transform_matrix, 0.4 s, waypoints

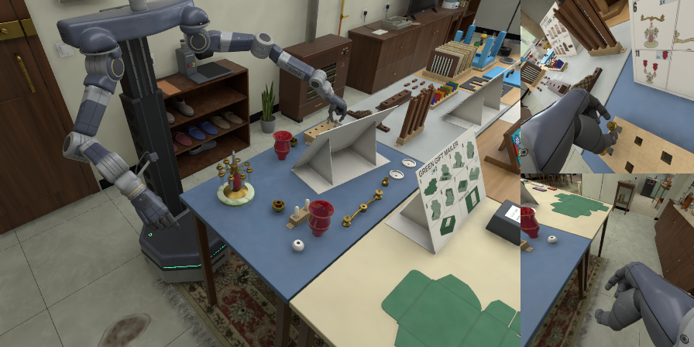R 548 -360 153, 7 40 -91, 98 -20 -1, 24, tips 15 19 124, 15 74 125, 7 44 74, -10 40 66, -21 39 59. L 539 631 79, -1 0 -100, -70 -72 0, 12, tips 15 -28 124, 15 -66 125, 6 -44 74, -10 -40 66, -22 -40 59. Base. Camera 1230 -719 917, -52 58 -63, 75 66 0
right matrix: 0.188 0.980 0.072 0.548 0.895 -0.201 0.397 -0.360 0.404 -0.010 -0.915 0.153; gripper: 0.024; thumb: 0.015 0.019 0.124; index: 0.015 0.074 0.125; middle: 0.007 0.044 0.074; ring: -0.010 0.040 0.066; little: -0.021 0.039 0.059
left matrix: 0.716 -0.699 -0.006 0.539 -0.699 -0.716 0.000 0.631 -0.004 0.004 -1.000 0.079; gripper: 0.012; thumb: 0.015 -0.028 0.124; index: 0.015 -0.066 0.125; middle: 0.006 -0.044 0.074; ring: -0.010 -0.040 0.066; little: -0.022 -0.040 0.059
base: 0.000 0.000 0.000

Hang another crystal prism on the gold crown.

right matrix: 0.188 0.979 0.073 0.548 0.895 -0.202 0.399 -0.360 0.405 -0.010 -0.914 0.153; middle: 0.007 0.043 0.074; ring: -0.010 0.040 0.065; little: -0.021 0.040 0.059
left matrix: 0.716 -0.698 -0.007 0.539 -0.698 -0.716 0.000 0.630 -0.005 0.005 -1.000 0.080; gripper: 0.001; thumb: 0.015 -0.034 0.124; index: 0.015 -0.058 0.125; middle: 0.006 -0.043 0.074; ring: -0.010 -0.040 0.067; little: -0.021 -0.039 0.059
